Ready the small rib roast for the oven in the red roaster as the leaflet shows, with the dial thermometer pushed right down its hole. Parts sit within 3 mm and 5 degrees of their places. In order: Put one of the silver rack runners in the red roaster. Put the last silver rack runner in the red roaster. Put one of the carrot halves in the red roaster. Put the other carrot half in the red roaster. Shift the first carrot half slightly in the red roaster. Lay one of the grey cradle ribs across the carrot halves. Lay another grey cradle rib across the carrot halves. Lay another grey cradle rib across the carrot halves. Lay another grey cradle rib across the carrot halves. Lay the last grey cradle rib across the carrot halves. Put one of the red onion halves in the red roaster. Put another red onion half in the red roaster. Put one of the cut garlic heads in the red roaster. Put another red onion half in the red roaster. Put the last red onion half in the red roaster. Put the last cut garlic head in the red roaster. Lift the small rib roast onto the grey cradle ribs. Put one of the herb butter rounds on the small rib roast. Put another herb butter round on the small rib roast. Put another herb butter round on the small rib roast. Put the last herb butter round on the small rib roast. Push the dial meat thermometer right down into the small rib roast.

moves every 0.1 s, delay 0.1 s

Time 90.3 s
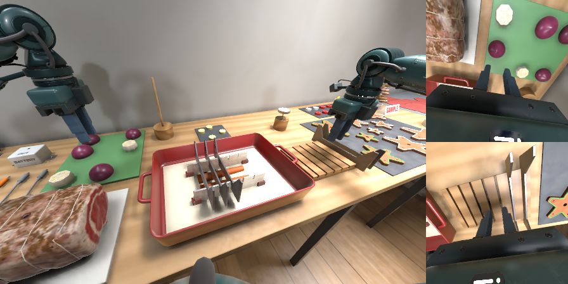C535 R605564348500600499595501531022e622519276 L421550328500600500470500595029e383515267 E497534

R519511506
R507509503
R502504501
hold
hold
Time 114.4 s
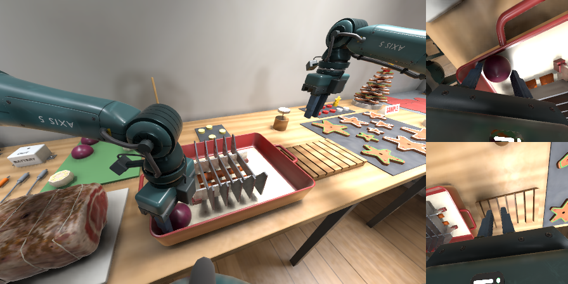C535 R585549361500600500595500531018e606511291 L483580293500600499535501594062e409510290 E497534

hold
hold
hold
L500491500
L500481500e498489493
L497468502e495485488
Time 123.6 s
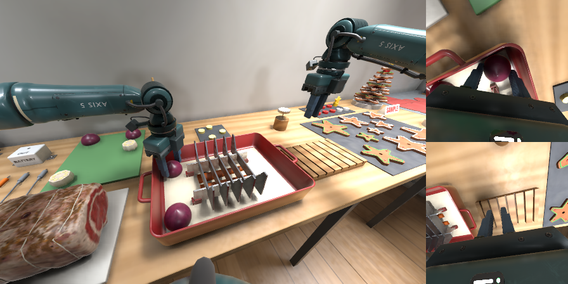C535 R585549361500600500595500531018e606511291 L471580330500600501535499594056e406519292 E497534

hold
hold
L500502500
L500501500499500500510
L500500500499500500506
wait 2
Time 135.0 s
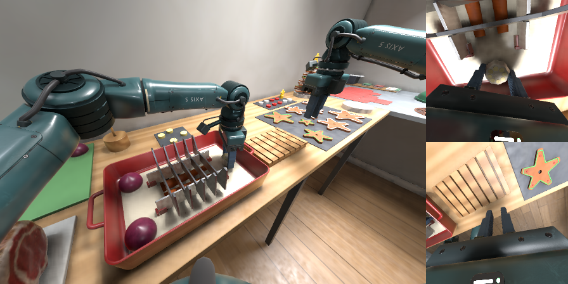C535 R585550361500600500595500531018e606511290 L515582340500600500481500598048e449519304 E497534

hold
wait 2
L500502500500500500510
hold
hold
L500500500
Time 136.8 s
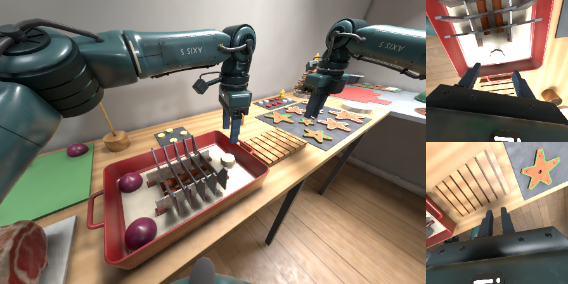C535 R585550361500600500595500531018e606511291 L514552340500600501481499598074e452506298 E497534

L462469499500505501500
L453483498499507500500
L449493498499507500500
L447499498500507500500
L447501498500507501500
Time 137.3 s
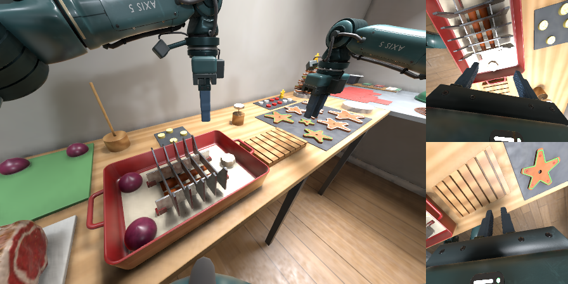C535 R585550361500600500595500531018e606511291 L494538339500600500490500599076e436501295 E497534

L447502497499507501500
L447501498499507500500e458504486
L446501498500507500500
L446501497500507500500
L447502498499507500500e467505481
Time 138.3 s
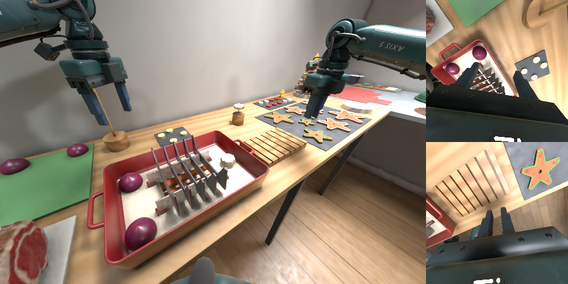C535 R585550361500600500595500531018e606511291 L437539336500600500517500599076e395507277 E497534

L447501498500507500500e482504481
L447501498500507500500
L448501498500507501500
L447501498499507501500
L447501498499507500500e492501487
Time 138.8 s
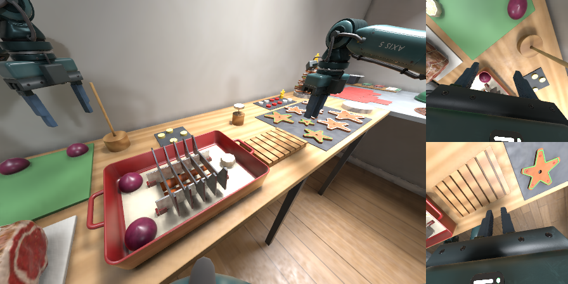C535 R585550361500600500595500531018e606511291 L406540335500600500531500595076e384512266 E497534

L447502498500507500500e493499488
L448501498501507500500e494502492
L448501498500507501500
L447501498500507501500
L447501498500507500500
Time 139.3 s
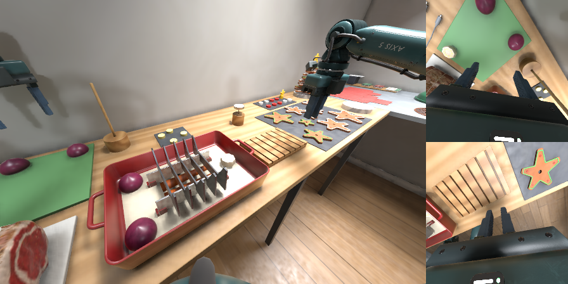C535 R585550361500600500595500531018e606511291 L380541333501600500542500591076e382512263 E497534

L447502498500507500500
L449505498500507501500
L456513497501507501500
L464523496501506501500
L474532499500504501500
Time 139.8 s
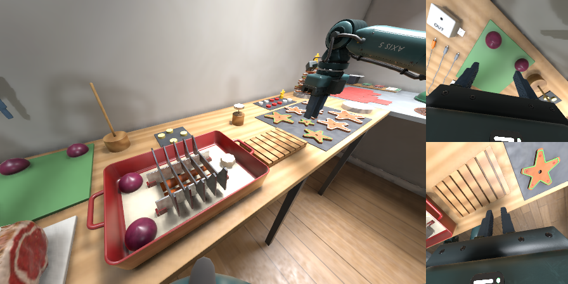C535 R585550361500600500595500531018e606511290 L353543331501600500553500585076e384514268 E497534

L483536502
L491539504
L497538502
L500531501
L500522500
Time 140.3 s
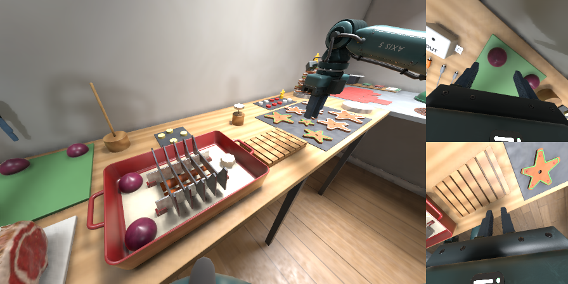C535 R585550361500600500595500531018e606511290 L344562331500600499556501583076e380523267 E497534

L500512501
L500505500
hold
L500500500
hold
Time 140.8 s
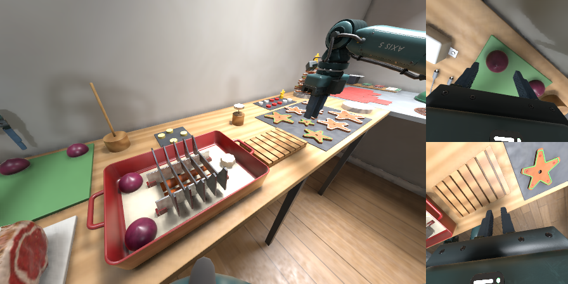C535 R585550361500600500595500531018e606511291 L344569331500600500556500583076e379525265 E497534

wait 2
L500505500
L500510501
L499517501
L500521500
L500519499
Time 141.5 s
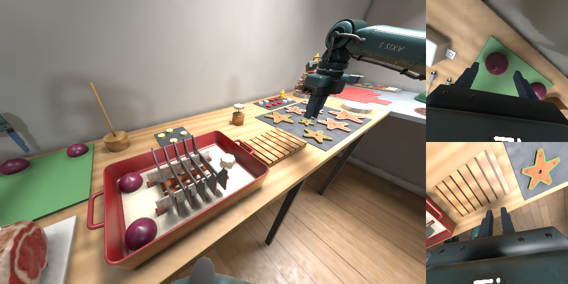C535 R585550361500600500595500531018e606511291 L344573332500600500556500583076e378527265 E497534

L500512500
L500506501
hold
hold
L500500500500500500477
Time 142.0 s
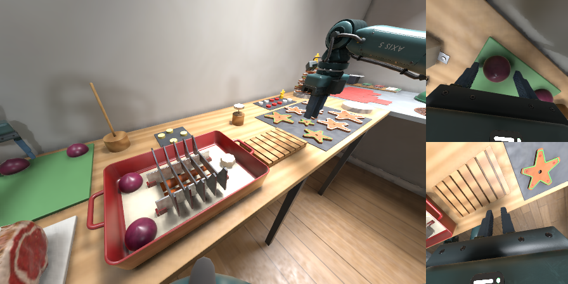C535 R585550361500600500595500531018e606511291 L344579332500600500556500583076e377529264 E497534

hold
hold
hold
hold
hold
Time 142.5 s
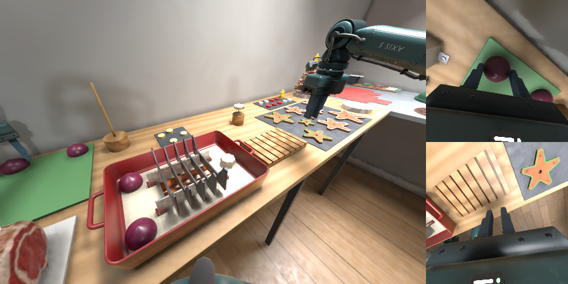C535 R585550361500600500595500531018e606511291 L344579332500600500556500583056e377529264 E497534

L500500500500500500496
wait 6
L500490500e502494500
L501479499e503489501
L505465500e505486501
L511457499e505483501
L523458498500498500500e502482493
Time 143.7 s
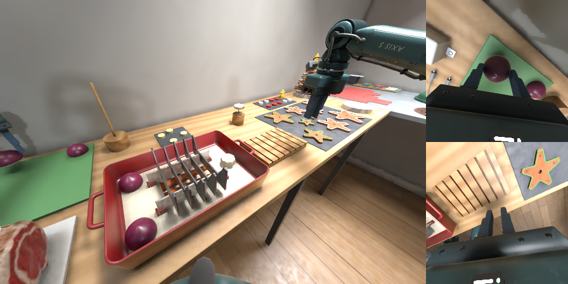C535 R585550361500600500595500531018e606511291 L346568332500600500556500583056e378526265 E497534

L536466498500497500500e498487487
L546479497500496500500
L552490497500495500500
L554496497499495499500
L555497497499496499500
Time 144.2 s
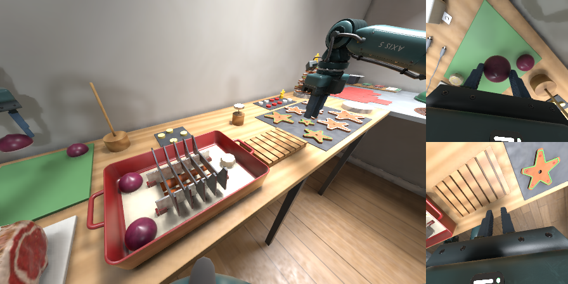C535 R585550361500600500595500531018e606511291 L368555331499600501550500586056e377520259 E497534

L555499497500496499500
L556499497500496500500e502494500
L555498497500496500500
L555498497500496499500
L554499497500495499500
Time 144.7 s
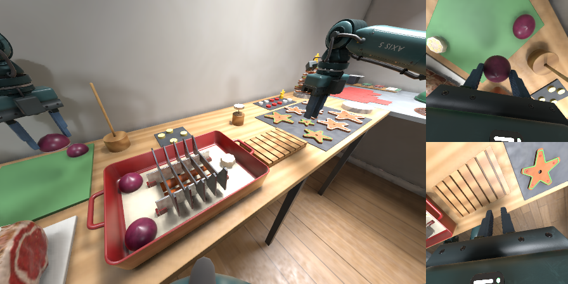C535 R585550361500600500595500531018e606511291 L397554329499600500544500590056e377518258 E497534

L556499498499495499500
L556498498499496499500e514486516
L554498497500496500500e516485516
L554498497501496500500e518485517
L555498497500496500500e520486519
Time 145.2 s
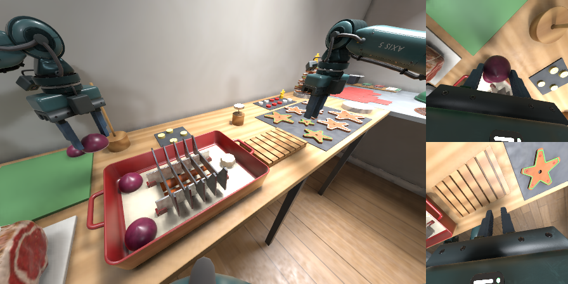C535 R585550361500600500595500531018e606511291 L426553328499600500536500593056e383512266 E497534

L554498498500496499500e523485520
L554498498500496499500
L554498497500496500500
L555498497500495500500
L554498497500495499500e534486519
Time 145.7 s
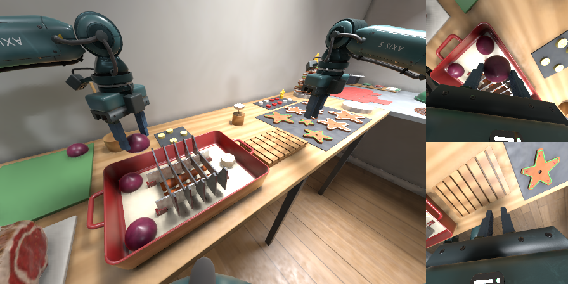C535 R585550361500600500595500531018e606511291 L456552326499600500529501596056e397504277 E497534

L553498498500496499500e537486517
L554498498500496500500
L555498497500496500500
L555498497501496499500
L554498497501496499500
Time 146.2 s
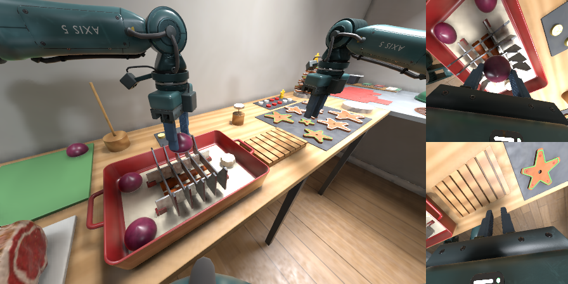C535 R585550361500600500595500531018e606511290 L485551325499600499521501598056e417498287 E497534

L554498498500496500500e547494509
L554498498500496500500e549495507
L554501497500496500500e549499505
L552506497500496499500
L543517498500496499500
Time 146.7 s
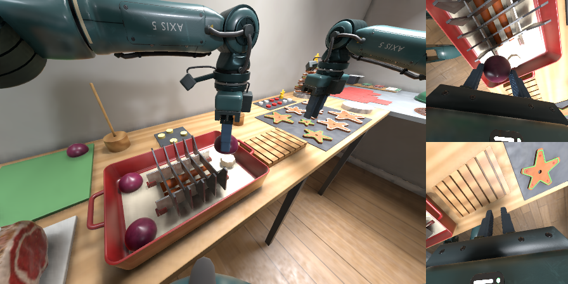C535 R585550361500600500595500531018e606511291 L514551324499600499513501599056e443496292 E497534

L531528499
L517536500501499500500
L508538500
L503532500
L500523500
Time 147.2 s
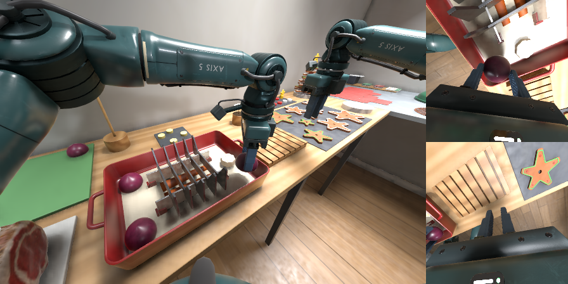C535 R585550361500600500595500531018e606511291 L526568323500600500510500600056e456503296 E497534

L500513500
hold
L500501500
hold
hold
L499506500
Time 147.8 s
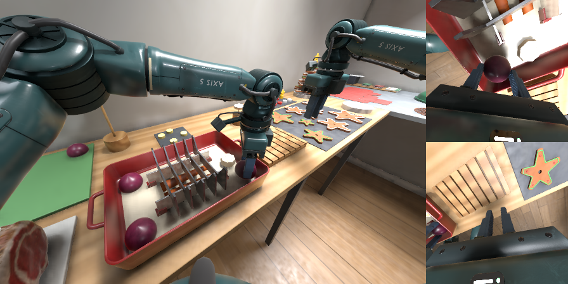C535 R585550361500600500595500531018e606511291 L526572323500600500510500599056e456506297 E497534

L498512500
L498515500
L500514500e501503501
L500512500
L500509500
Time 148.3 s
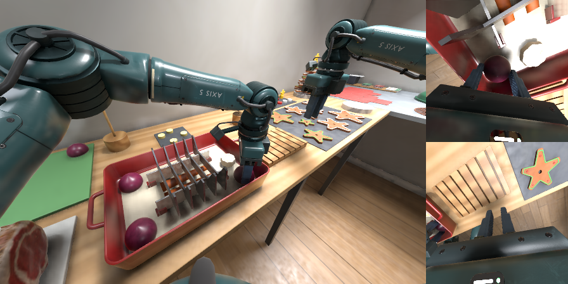C535 R585550361500600500595500531018e606511291 L525579323500600500510500599056e456507298 E497534

L500506500
hold
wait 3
L500502500
L500501500499499500510
L500501500499499500506
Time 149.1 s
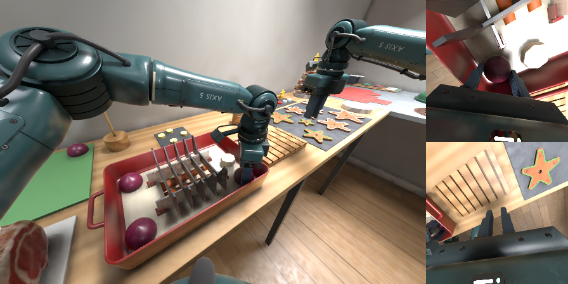C535 R585550361500600500595500531018e606511291 L525580323500600500510500599056e456508299 E497534

hold
hold
hold
hold
L500490500
L500479500
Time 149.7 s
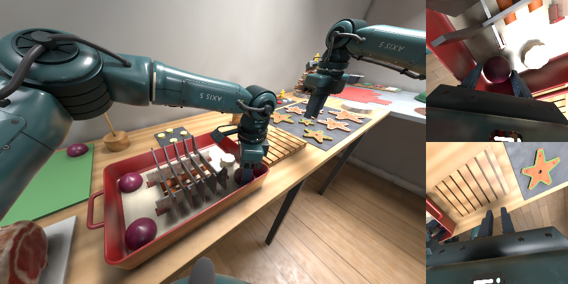C535 R585550361500600500595500531018e606511291 L525580323500600499509501600062e456508299 E497534

L500464500
L498455499500501500500
L488453497
L475460495500502500514
L460475492500503500500e461482490
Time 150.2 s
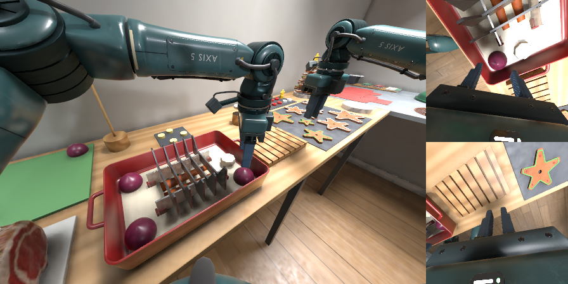C535 R585550361500600500595500531018e606511291 L522559323500600500510500599062e453501295 E497534

L451491490500504501500
L446498489500505501500
L446500489500505500500
L446501489500504500500
L445501489499504500500e449503482
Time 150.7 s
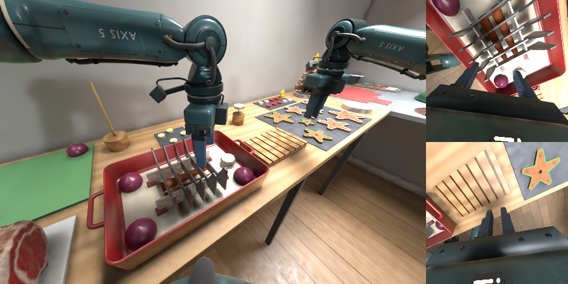C535 R585550361500600500595500531018e606511291 L496555317500600501518499598076e428496290 E497534

L446501489499504501500e452504479
L446500489500505501500e453508477
L446501489500505501500e454512475
L445501489499504500500e455515472
L446500489499504501500e458517470
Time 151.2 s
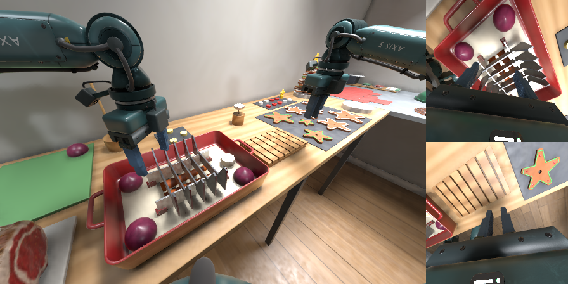C535 R585550361500600500595500531018e606511291 L464555310501600500527500596076e397501275 E497534

L446500489500504501500e461520468
L446501489500505501500e464522466
L446501489499505500500e467524465
L446501491499504500500
L445501496500504501500
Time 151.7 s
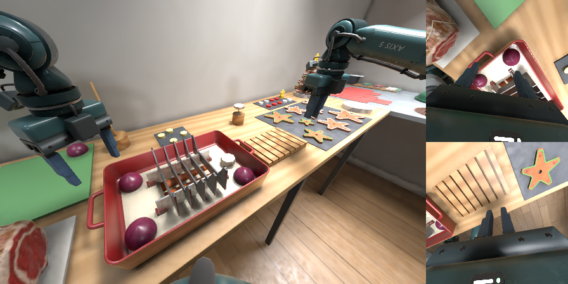C535 R585550361500600500595500531018e606511291 L438555305501600500534500594076e381511260 E497534

L445502503500505501500
L447503511499505501500
L450504521499505501500
L454505530500505500500e499504500
L459506537500505500500e503497508
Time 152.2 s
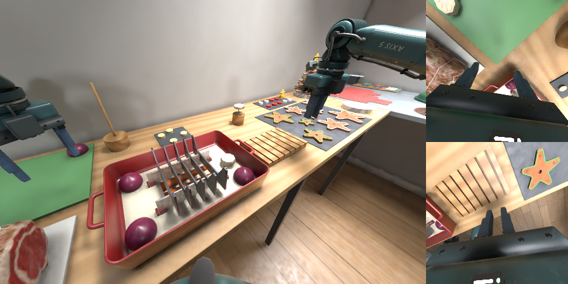C535 R585550361500600500595500531018e606511291 L410556310501600500542500591076e373523249 E497534

L464507542500505501500
L468508546500505501500
L469508547501504501500
L470508547501504501500
L470508547501505501500
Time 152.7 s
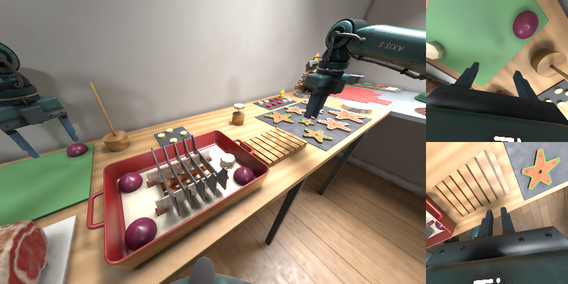C535 R585550361500600500595500531018e606511291 L390561334500600499551500586076e378520262 E497534

L471509547501505500500
L474511544501504500500
L482515531
L491516516501501501500
L497511506
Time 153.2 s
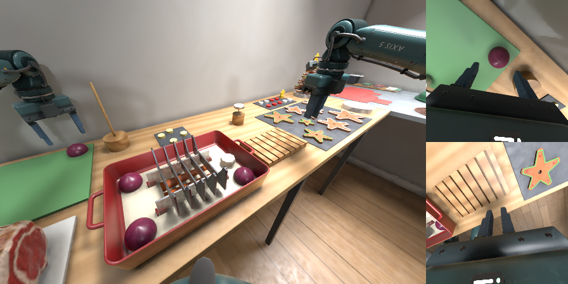C535 R585550361500600500595500531018e606511290 L379566351501600499556500583076e387521277 E497534

L499505503
L500502501500500501500
hold
hold
hold
L500505501
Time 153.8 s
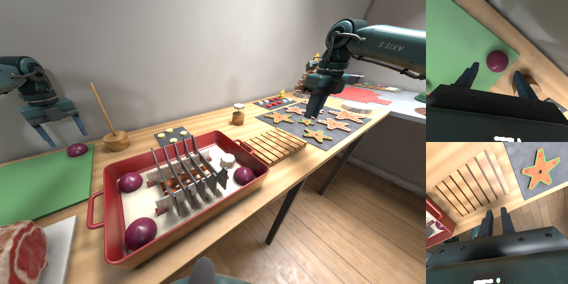C535 R585550361500600500595500531018e606511291 L378569352500600500556500583076e388523278 E497534

L500511502
L499517501e498504498
L499520501e498504499
L500518500
L500513500
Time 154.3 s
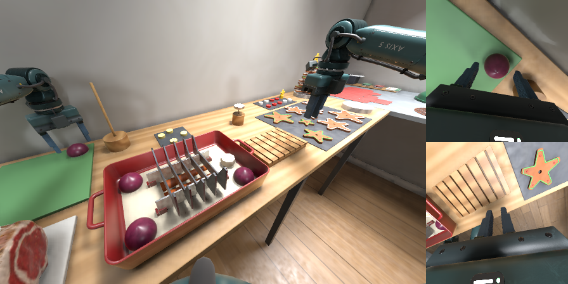C535 R585550361500600500595500531018e606511291 L378576353500600500556500583076e388524278 E497534

L500507500
hold
hold
L500499500501500500477
hold
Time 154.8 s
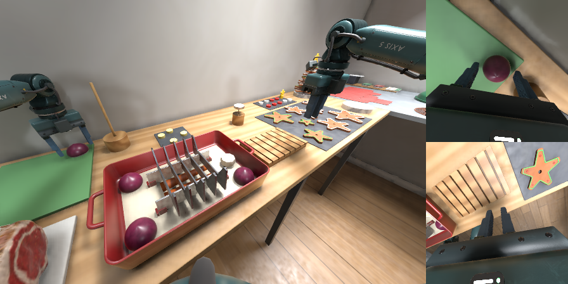C535 R585550361500600500595500531018e606511291 L378579353500600500556500583076e387526278 E497534

hold
hold
hold
hold
L500491500
L500479500
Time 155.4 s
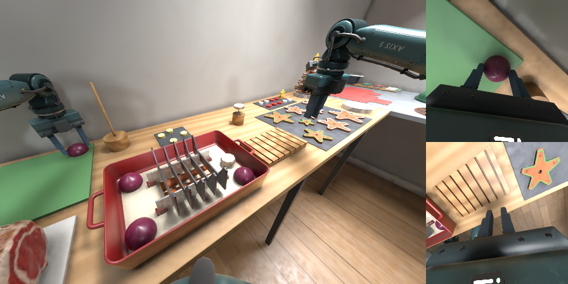C535 R585550361500600500595500531018e606511291 L378578353500600501556500583056e387526278 E497534

L500464500
L501453499
L505448495
L510451489499499500500
L519467477499497500500
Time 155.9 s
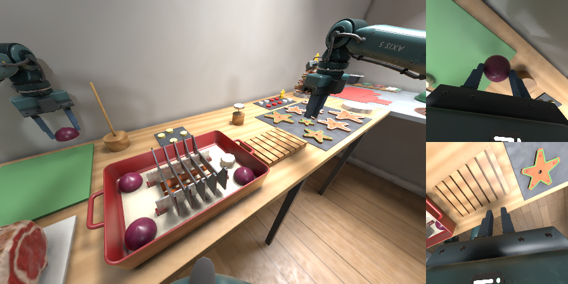C535 R585550361500600500595500531018e606511290 L379559352500600501556499583056e390518278 E497534

L529484466500496500500
L533495460500495500500e475498463
L536498458500495500500e479500466
L537500458499495500500
L538501459499495499500
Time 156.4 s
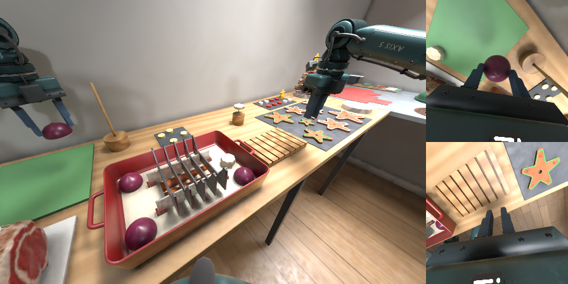C535 R585550361500600500595500531018e606511291 L394550335499600501550500587056e381515263 E497534

L541501463499494499500
L545501468499494499500
L549501478499494500500e504492501
L552501488500494500500e511485511
L555500501500494499500e518481521
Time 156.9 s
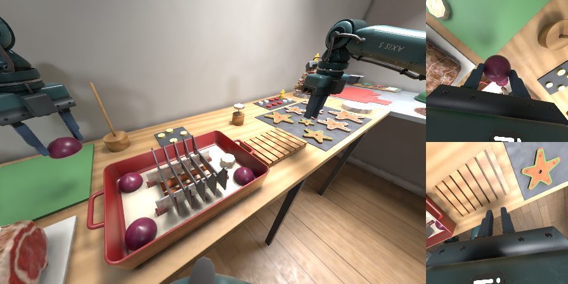C535 R585550361500600500595500531018e606511291 L417550318499600500541500591056e378515256 E497534

L554500511499494499500e525480530
L553501519499494499500e531481534
L552501524500495499500e535483535
L550500526500495499500e537486534
L549500526500495499500e540489533
